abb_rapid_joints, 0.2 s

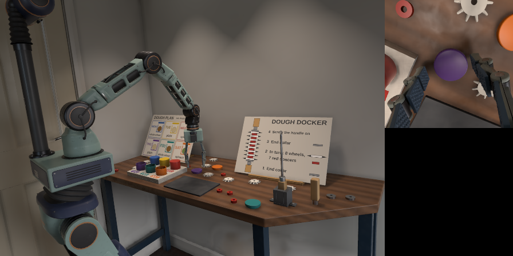R joints 7 54 12 86 -15 41 -39, 595 8 50, 0 0 -100, 77 -64 0, 69. Torso joints 392. Base. Camera -298 -1020 472, 65 74 -17, 74 -66 -8
MoveAbsJ [7.4,54.2,12.0,85.8,-14.6,41.4,-39.3], vmax, fine, tool0;
g_MoveTo 69.4;
Set_torso [391.8];
Set_base [0.0,0.0,0.0];

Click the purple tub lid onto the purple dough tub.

MoveAbsJ [7.4,54.3,11.9,86.0,-14.7,41.0,-39.2], vmax, fine, tool0;
